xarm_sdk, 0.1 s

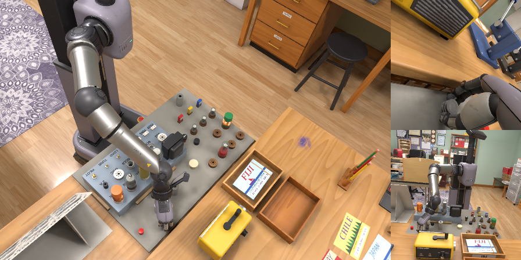R 568 -461 27, 0 0 -100, 58 -81 0, 19, tips 13 23 105, 20 54 106, 5 54 105, -9 34 56. Base. Camera 708 -778 1089, -17 54 -82, 89 44 11
arm.set_servo_cartesian([568.5, -461.0, 26.7, -179.8, 0.0, 35.6])
arm.set_gripper_position(196)
arm.move_thumb(12.5, 23.0, 104.7)
arm.move_index(20.3, 53.9, 105.7)
arm.move_middle(4.8, 54.3, 105.1)
arm.move_ring(-8.8, 33.8, 55.8)
base.move(0.0, 0.0, 0.0)

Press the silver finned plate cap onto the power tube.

arm.set_servo_cartesian([568.7, -460.9, 29.6, -179.8, 0.0, 35.6])
arm.set_gripper_position(37)
arm.move_thumb(13.5, 29.0, 103.7)
arm.move_index(19.3, 50.9, 104.7)
arm.move_middle(4.8, 54.3, 104.1)
arm.move_ring(-8.8, 33.8, 54.8)
